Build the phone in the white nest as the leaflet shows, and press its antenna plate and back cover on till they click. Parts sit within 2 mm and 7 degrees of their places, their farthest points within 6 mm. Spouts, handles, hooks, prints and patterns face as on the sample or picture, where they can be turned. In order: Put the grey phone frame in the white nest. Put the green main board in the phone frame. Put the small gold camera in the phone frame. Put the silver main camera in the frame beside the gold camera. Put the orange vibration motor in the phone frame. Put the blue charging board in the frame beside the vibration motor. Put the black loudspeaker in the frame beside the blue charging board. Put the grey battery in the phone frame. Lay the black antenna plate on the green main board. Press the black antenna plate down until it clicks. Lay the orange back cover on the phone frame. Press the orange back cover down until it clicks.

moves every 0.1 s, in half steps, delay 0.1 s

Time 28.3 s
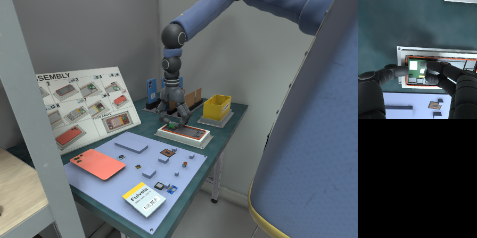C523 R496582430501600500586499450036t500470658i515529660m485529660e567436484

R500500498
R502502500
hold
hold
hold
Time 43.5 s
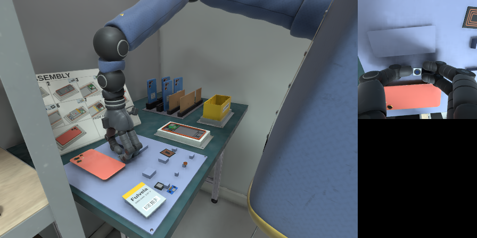C523 R453588381502600499579498438020t500478659i515520660m485521660e514444449

hold
hold
hold
Rt500506500i500495500m500495500
hold
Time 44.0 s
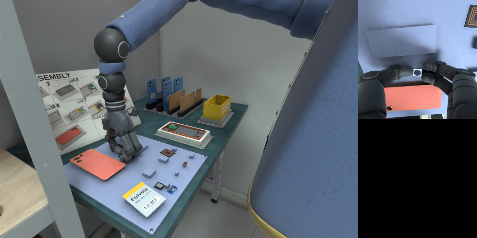C523 R453589381501600499578499438019t500478658i515520660m485521660e513444449

Rm500495500
Rt500499500i500501500m500500499
Rt500501499i500500499m500498499
hold
Ri500499500
Rt500502500
hold
Ri500499500
Rm500497499
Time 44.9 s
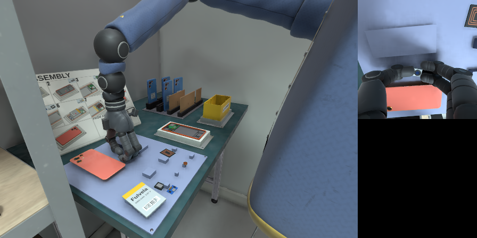C523 R453589381501600499579498438011t500483658i515516659m485518660e513444449

R502494498
R502482496
R504462502500496500500t500503499i500499500m500496499
R511440511500492500500
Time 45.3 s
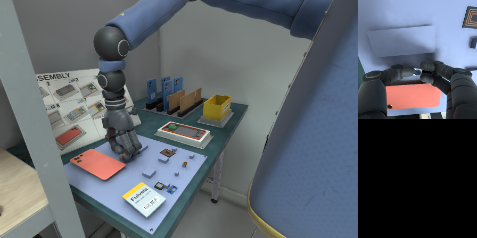C523 R453587380501600499579498438011t500483658i515515659m485518660e514443449

R528442535500490500500e545454526
R553466563500488500500i500499500e563466547
R567488583500486500500t500503498e573480562
R573498590500484498500e578488564
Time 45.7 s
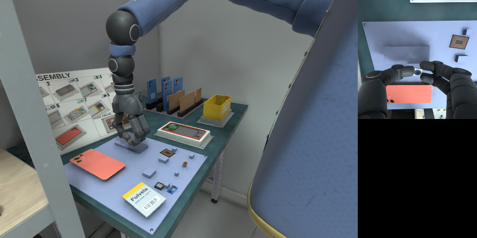C523 R461578390501600499583499445010t500483658i515514659m485518660e523435455

R571498590500484498500m500495498e579488560
R571498586502486498500
R573496584502486498500
R571496584500486500500e591494553
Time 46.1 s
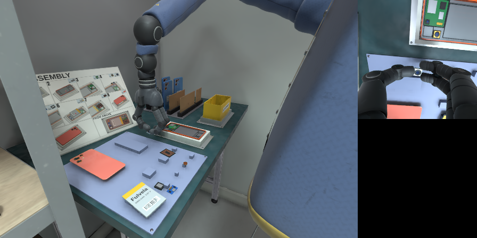C523 R476578410502600499589498454010t500483658i515514659m485518660e541431468

R562502579500488500500e583496546
R549514561502490498500
R530520536502494498500
R513518513
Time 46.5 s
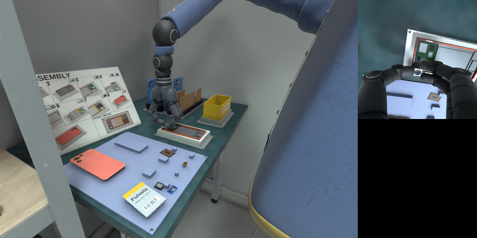C523 R488580425502600499593498462010t500483658i515514659m485518660e557431478

R502512500
hold
hold
hold
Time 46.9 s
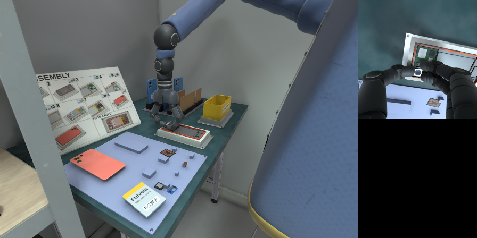C523 R489582426502600499593498462010t500483658i515514659m485518660e558433479

hold
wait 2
R500498496500506500500
R502496496500512500500
R502496498500510500500
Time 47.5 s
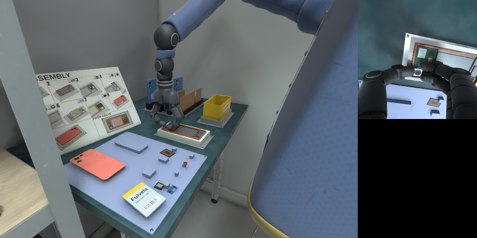C523 R489582426502600499592498461010t500483658i515514659m485518660e558433479

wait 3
R500498496
hold
hold
R500498498500502500500
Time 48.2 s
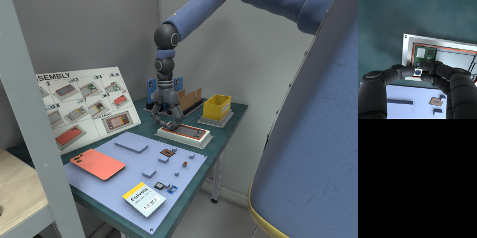C523 R489582426502600499590498457010t500483658i515514659m485518660e558433479

hold
hold
hold
R500498496
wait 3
Rt500501500m500497499
Rt500500499m500499500
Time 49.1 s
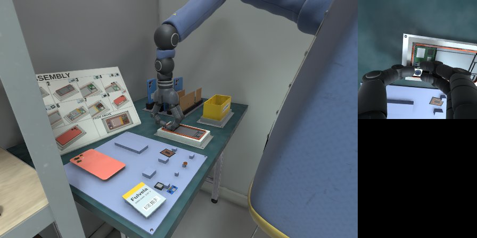C523 R489582426502600499590498456010t500483658i515514659m485518660e558434480

Rt500498500i500502500m500502500
Rt500497500i500503500m500503500
Ri500505500
Rt500498501m500501500
